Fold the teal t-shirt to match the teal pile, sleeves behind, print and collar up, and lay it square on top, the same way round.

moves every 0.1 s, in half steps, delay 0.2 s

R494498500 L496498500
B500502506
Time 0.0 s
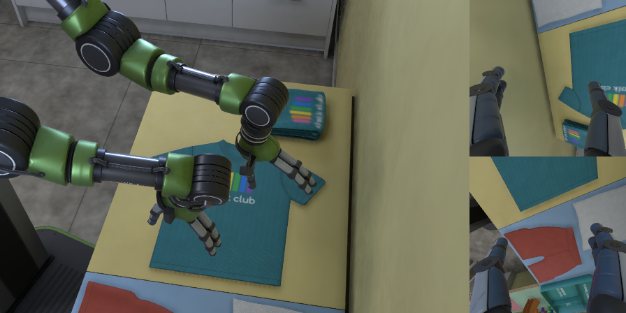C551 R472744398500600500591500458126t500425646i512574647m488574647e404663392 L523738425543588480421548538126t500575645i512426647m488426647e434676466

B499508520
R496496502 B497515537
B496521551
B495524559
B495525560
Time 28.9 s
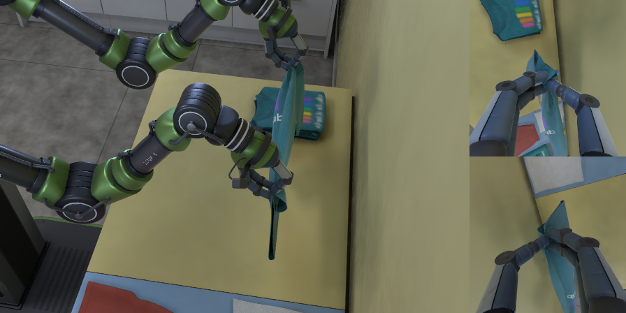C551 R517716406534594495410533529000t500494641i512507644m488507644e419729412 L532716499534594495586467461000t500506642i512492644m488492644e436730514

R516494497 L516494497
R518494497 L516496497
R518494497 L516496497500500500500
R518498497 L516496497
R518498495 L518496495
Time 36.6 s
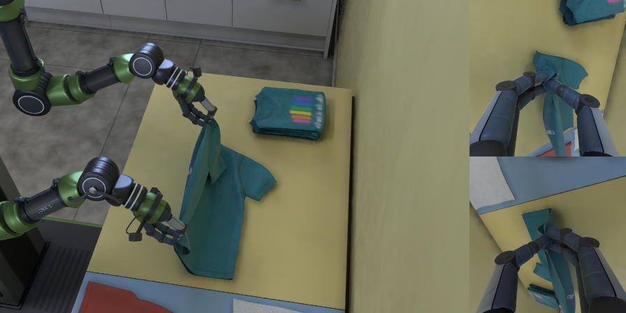C551 R463776414538592494412538529000t500494641i512507644m488507644e347761410 L478776508539592494584462461000t500506642i512492644m488493644e361761519

R468528505 L468528505
R468528505 L468528505
R470528505 L468528505
R470528505 L470528505
R470528505 L470528505
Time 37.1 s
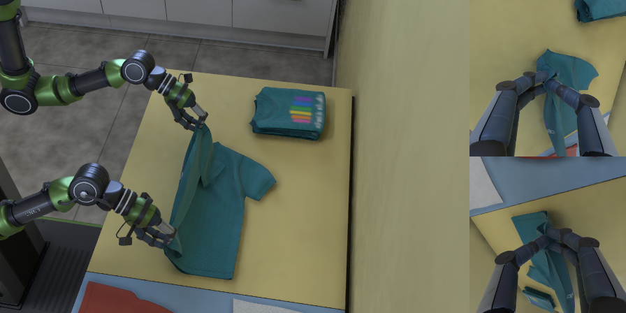C551 R456783415538592494412538529000t500494641i512507644m488507644e338761408 L471783509539592494584462461000t500506642i512492644m488493644e352760519

R470526505 L472528505
R470526503 L472526505
R472526503 L472526505
R472526503 L472526505
R474526503 L472526505
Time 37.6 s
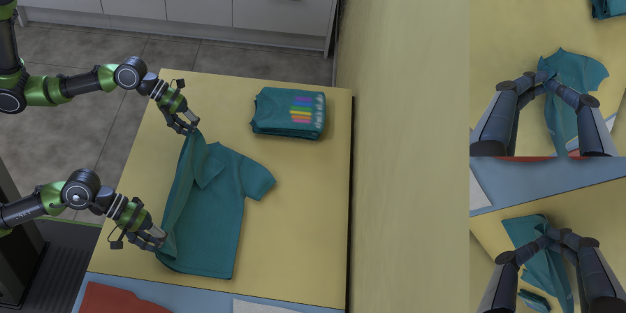C551 R450789416538592494412538529000t500494641i512507644m488507644e330760406 L465789510539592494584462461000t500506642i512492644m488493644e343759519

R474526505 L474526505
R474524505 L474524503
R474524505 L476524503
R474522503 L476522505
R474522503 L476522505
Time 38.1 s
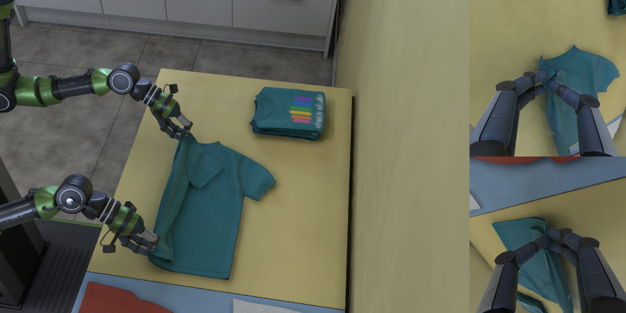C551 R445794417538592494412538529000t500494641i512507644m488507644e326759405 L460794510539592494584462461000t500506642i512492644m488493644e338757519

R474520503 L474520505
R474520503 L474520503
R476518505 L474518503
R476518503 L476518503
R474516503 L474516505
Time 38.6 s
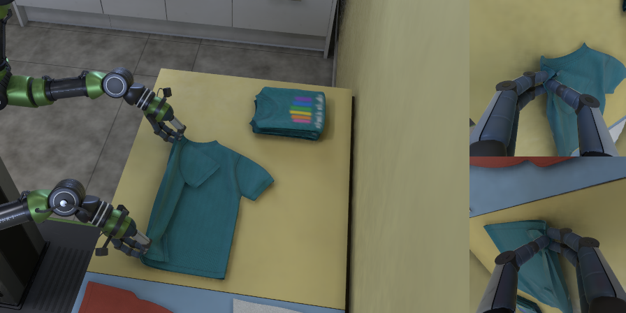C551 R440798418538592494412538529000t500494641i512507644m488507644e321757402 L455799511539592494584462462000t500506642i512492644m488493644e333756518

R476514503 L476514505
R482510503 L482510503
hold
hold
hold
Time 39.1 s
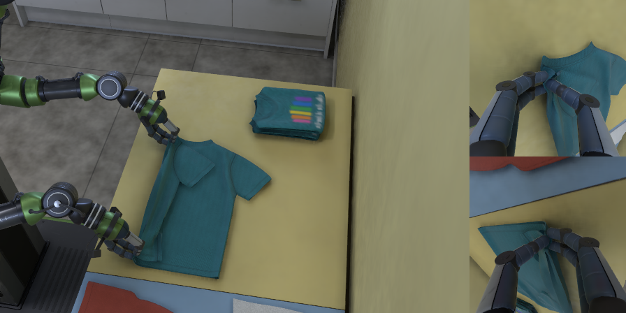C551 R435802418538592494412538529000t500494641i512507644m488507644e317756400 L451802512539592494584462462000t500506642i512492644m488493644e328754517

hold
hold
R500500500 L502500502
hold
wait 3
R500500502t500513493i500489495m500489494 L498498500500500502500t500486493i500512495m500511495
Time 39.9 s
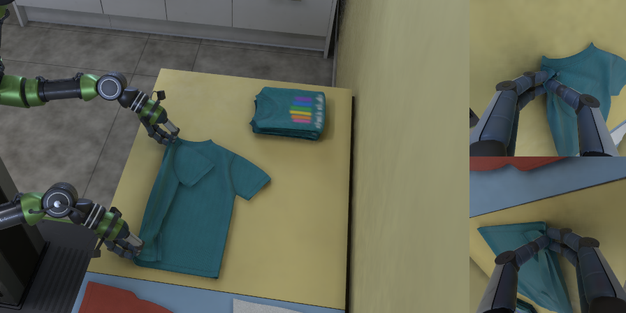C551 R436802418538592494412538529000t500494641i512507644m488507644e317756400 L451802512539592494584462462000t500506642i512492644m488493644e328754517

R500500502502502504500t500499500i500502500m500502499 L496496498500500506500t500501499i500499499m500498499
R498498502502502508500t500482504i500517502m500517502 L496496498500500508500t500518503i500484502m500483502
R498496502502502510500t500476504i500522502m500522502 L498496498502502512500t500524503i500479502m500478502
R498494502502500512500t500478503i500519502m500519502 L498494500502500512500t500523503i500480502m500481502
R498492500501500514500t500489501i500510501m500510501 L498492500501500514500t500511501i500489501m500490501
R500486500503500514500 L498486500501500514500i500496500
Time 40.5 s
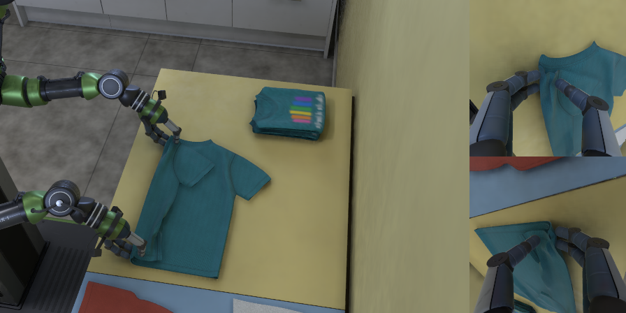C551 R435802419534594494411534530031t500476645i512524646m488524646e318756400 L450801512534594494586466461031t500525645i512477646m488476646e330754517

R500480500503500514500i500501500m500501500 L500480502501500514500
R500472500503500514500 L500472500501500514500
R502464500501500514500 L502464500503500514500
R506454500502500510500 L506454500504500512500
R512446498502498508500 L512446498502500510500
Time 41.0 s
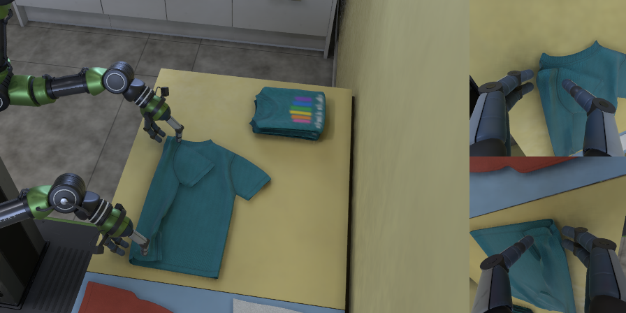C551 R435797419524597496408524531044t500469645i512530647m488530647e323758403 L450797512524597496589476461044t500531645i512470646m488470647e336756518

R518438497502500508500 L520438495
R526434495502500508500 L526434493502500506500
R538428493500500508500 L537430487502500508500
R548428492500500506500 L547428482502500508500
R560426490500500506500 L557426472500500508500
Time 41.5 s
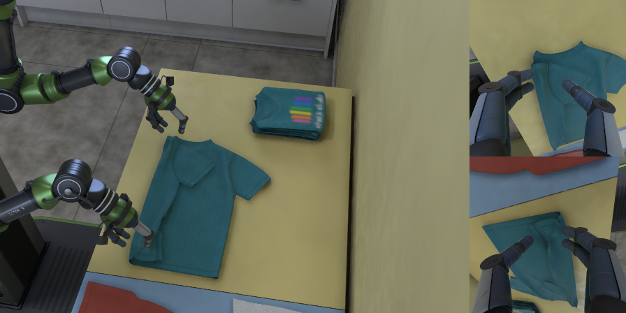C551 R439785418518598497406518530044t500469645i512530647m488530647e333760407 L454785511518598497590482460044t500531645i512470646m488470647e346759519

R568428489502500506500 L563428464500500506500
R577434487502500508500 L572434459502500506500
R581442485502500508500 L576442453502500506500
R585452485 L580450453502500506500
R585460485500500506500 L580460455500500506500
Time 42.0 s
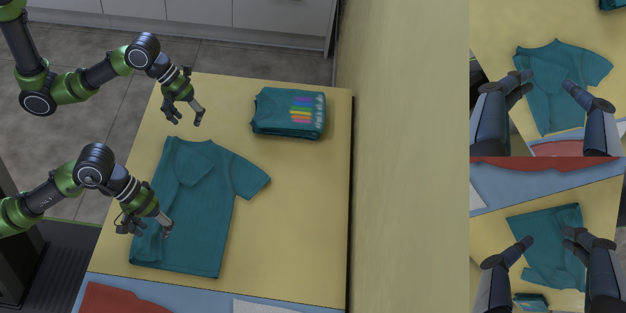C551 R454771416513599498406513531044t500469645i512530647m488530647e356761411 L468771504513599498591487460044t500531645i512470646m488470647e371761519

R577470487 L573470465500500504500
R564480488500500502500 L561480474
R540488494 L541488486
hold
R504496498
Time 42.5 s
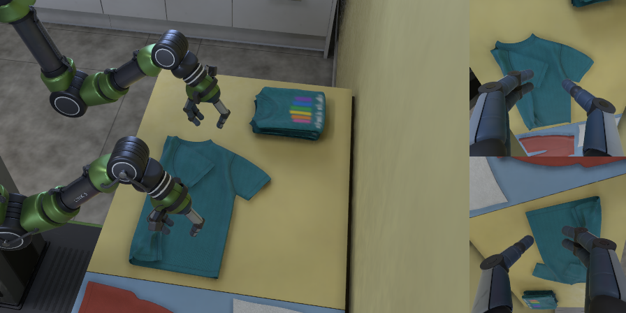C551 R469766413510600498405510531044t500469645i512530647m488530647e374758413 L483765497510600498591490460044t500531645i512470646m488470647e389758516

hold
hold
hold
R502502500t500505500i500495500m500495500 L502500498t500498500i500501500m500502500
R506504498500498500500 L506502494500502500500t500489497i500508498m500508498
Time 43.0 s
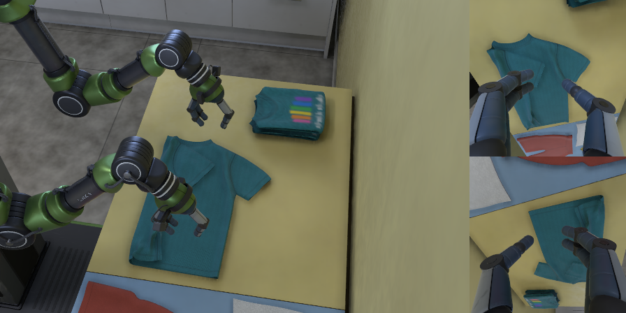C551 R470765413510599498405510531044t500469645i512530647m488530647e375758413 L484765497510599498591490460044t500531645i512470646m488470647e390758515

R512508498t500505500i500495500m500495500 L516502489500504502500t500497500i500502500m500502500
R518512497500496502500t500503499i500497499m500497499 L525506483502506502500t500489497i500509498m500509498
R524516495500496504500t500510497i500492498m500492498 L535508479502508502500t500503501i500499501m500499501
R530522495500494504500t500504499i500497499m500497499 L543514474502508502500
R532528495500494504500t500507498i500494499m500494499 L549518472502508502500
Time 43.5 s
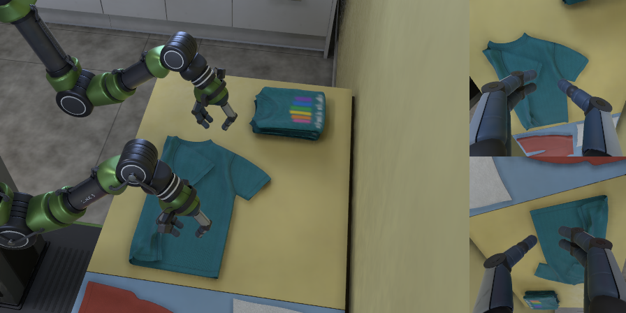C551 R473767413509600498405509529032t500475645i512524646m488524646e376757413 L487766495509600498590491458028t500522644i512477645m488477645e392758515

R534532493502494504500t500496502i500503501m500503501 L551522470502508502500t500502501
R532536493t500495502 L553528468500508502500
R530542493502498504500 L553534468500508504500
R528548495500498504500 L553538468500506504500
R526552497500500506500 L551542470500504504500
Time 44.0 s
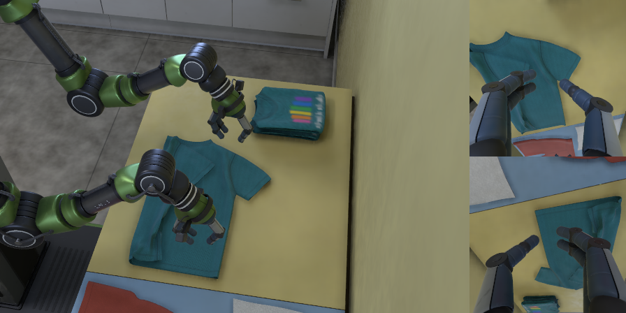C551 R480774412506600499404506526028t500477645i512522646m488522646e381756412 L498771489507600499588494453036t500527645i512474646m488474647e401754512

R522556497 L549550472500502504500
R520558497502500504500 L547556474502502506500
R516560497502500504500 L545562476
R512558496 L539566477502500504500
R508556498500500502500 L529566483500500504500
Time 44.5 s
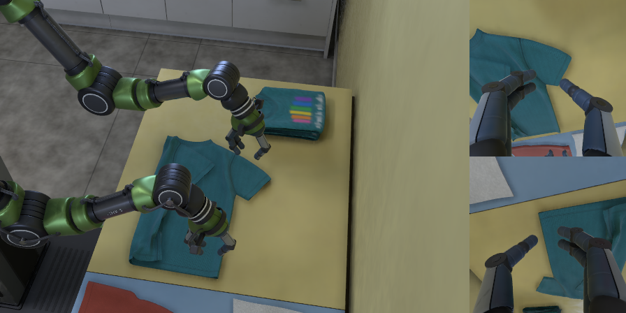C551 R485786411501600500403501525030t500475646i512523646m488523646e384754412 L510783482502600500587498450036t500527645i512474646m488474647e411749509

R504552498 L520564489
R502548500 L510560492
R500544500 L506554496
R498538500 L502546498
R498532500 L500540498
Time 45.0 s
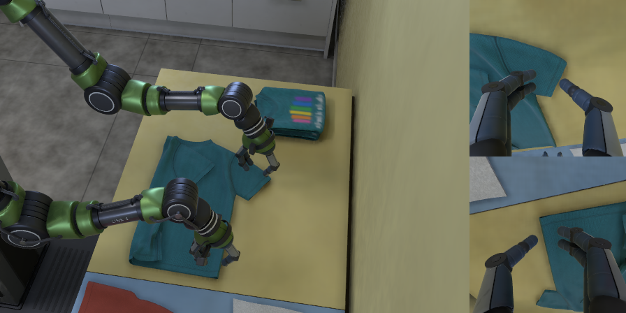C551 R487798410500600500403500525030t500475646i512523646m488523646e384754412 L514796479499600500587500450036t500527645i512474646m488474647e415747508

R498524500 L500530500
R498516500 L498520500
L498510500
L498504500
hold
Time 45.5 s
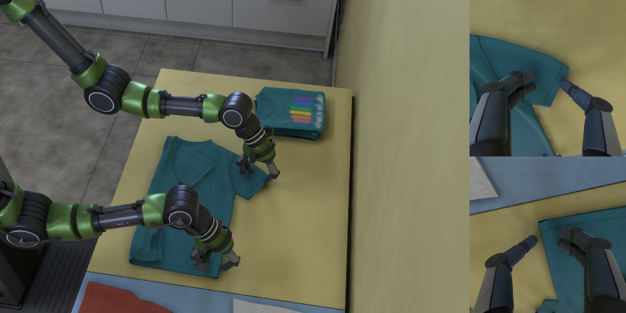C551 R487803410500600500403500525030t500475646i512523646m488523646e383755412 L514802479500600500587500450036t500527645i512474646m488474647e415747508

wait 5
L496496500
hold
hold
L498498500
R498498500
hold
L498500502
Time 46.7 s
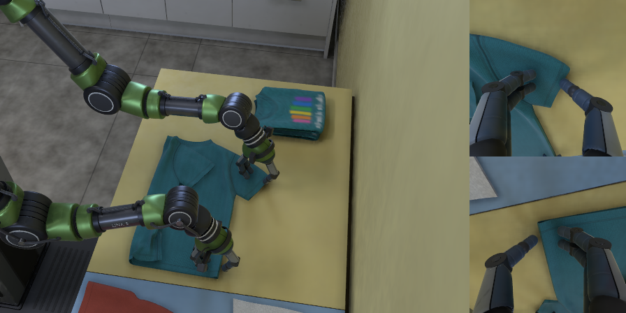C551 R487803410500600500403500525030t500475646i512523646m488523646e383755412 L514803479500600500587500450036t500527645i512474646m488474647e414747508

R496502500 L498502504
R494504500 L496506506
R494506500 L496508506
L496506504
hold
R498500500
hold
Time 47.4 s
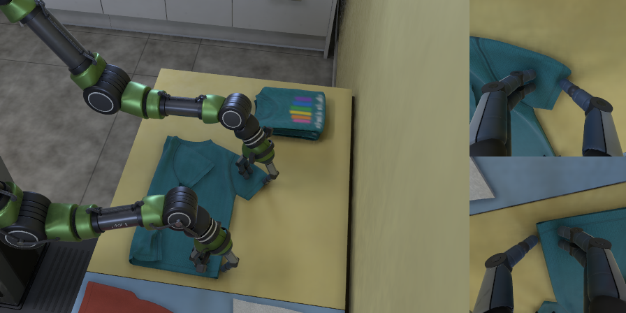C551 R486804410500600500403500525030t500475646i512523646m488523646e383755412 L514804480500600500587500450036t500527645i512474646m488474647e414747508

hold
R498500502 L498500500
R498502502 L498502500
R498506500 L498506500
R498506500 L498506500
R498508500 L496506500
Lm500499500
Ri500501501m500501501
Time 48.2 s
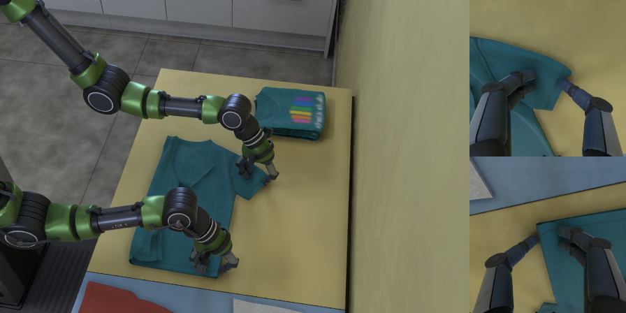C551 R486805410500600500403500525030t500475646i512523646m488523646e383755412 L514804480500600500587500450036t500527645i512474646m488474647e414747508

L498506500
R498504500 Li500499501
Rm500501501
Ri500501501 Li500499501
R498506500 Lm500498501
Lt500501500
Rm500502501
Rt500504500i500497501m500497501 Lt500496500i500504500m500503500
Rt500505500i500496500m500495500 Li500505500m500504500
R498506500t500505500i500495500m500495500 Lt500495500m500504500
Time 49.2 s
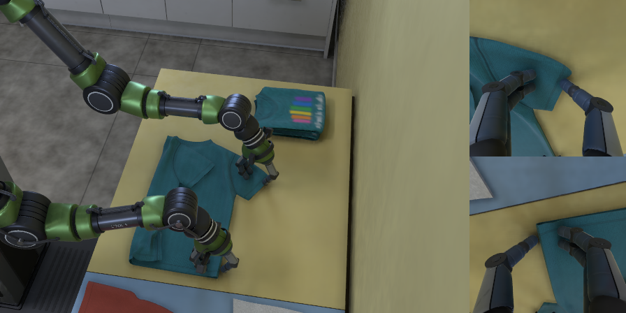C551 R486804410500600500403500525030t500475646i512523646m488523647e383755412 L514805480500600500587500450037t500528645i512474647m488474646e414747508

Rt500503499i500497499m500497499 Lt500495500i500505500m500504500
R498504500t500512495i500490497m500490497 L498504500i500504500m500504500
Rt500520491i500484494m500484494 Lm500504500
R498504500t500518492i500485495m500485495 Lt500491497i500507498m500506498
Rt500509497i500492498m500491498 Lt500482493i500513496m500513496
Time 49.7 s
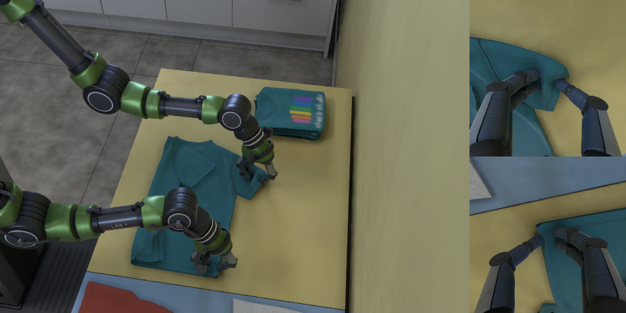C551 R486805411500600500403500525011t500487643i512515645m488515645e383755412 L514805480500600500587500450024t500521645i512480646m488479646e414747508

R498502500t500501501i500498500m500498500 Lt500480491i500515495m500514495
Rt500498502i500500501m500500501 L498502500t500489496i500509498m500509498
R498504500t500497503i500501502m500501501 L498502500t500499501i500503500m500503500
Rt500495503i500502502m500502502 L498504500t500502502i500500501m500500501
Ri500503502m500503502 Lt500503502i500499501m500499501
Rt500497502 Lt500503502m500498501
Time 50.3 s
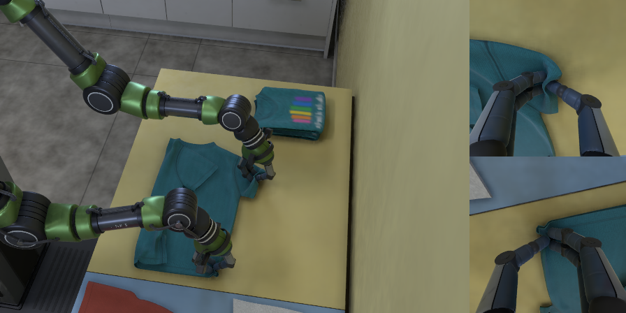C551 R486805411500600500403500525000t500493641i512509644m488508644e382755412 L514805480500600500587500450000t500507641i512490644m488490644e414748508

R500506500t500497502m500504502 Lt500503502i500497502m500497502
Ri500503502 L498506500t500503502
Lt500503501i500497502m500497502
Ri500503502 Lt500502501m500497502
Lt500502501i500497502
R496506500 L498506502
hold
Lm500497502
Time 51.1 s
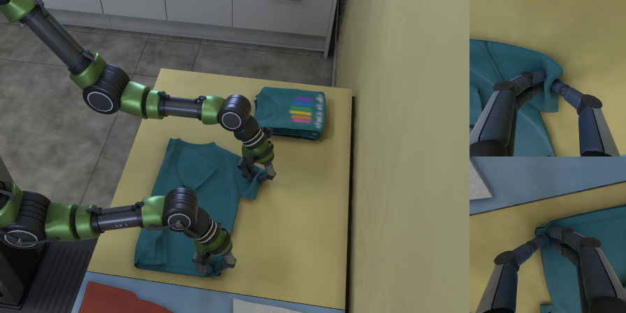C551 R486805411501600500403501525004t500489645i512510645m488509645e383755412 L514805480500600500587500450006t500512645i512489645m488489645e414747508

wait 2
Rt500504498i500499500m500499500 L496506502t500496498i500502500m500501500
R498506500t500513494i500492497m500492497 Lt500487494i500508497m500508497
Rt500520489i500486494m500486494 Lt500479489i500514494m500514494
Rt500519489i500485493m500485493 L498502500t500481489i500515493m500515493
Rm500486494 Lt500482490m500514494
R498502500i500487494 L498504500i500514494
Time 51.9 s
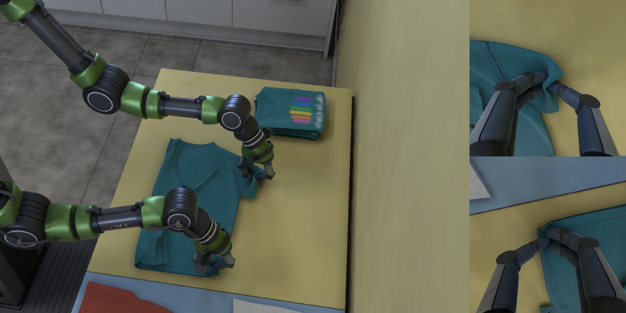C551 R486805411500600500403500525000t500494642i512506643m488506644e383755412 L514805480500600500587500450000t500507642i512492644m488491644e414747508

hold
R498504500
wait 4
L498502500
R498502500 L498500500
R498500500 L496494500
R498498500 L494490500500500498500
R496496500500500498500 L492484500
R496492500 L490478500500500496500
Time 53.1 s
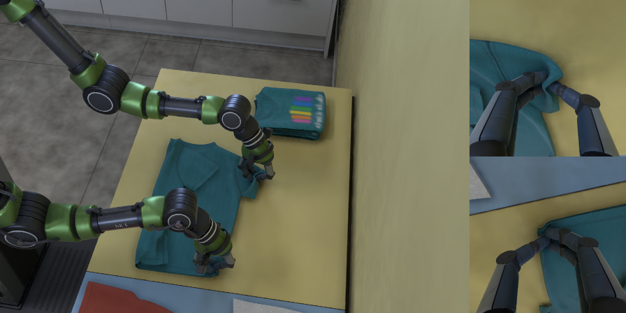C551 R486805411500600500403500525000t500494642i512506643m488506644e383755412 L514805480500600500587500450000t500507642i512492644m488492644e414748508

R494490500500500496500 L488472502
R494488500 L486470503500500496500
R494486500498500496500 L482468503500500496500
R494486500498500496500 L478468503498500494500
R492484502498500494500 L474466503498500494500
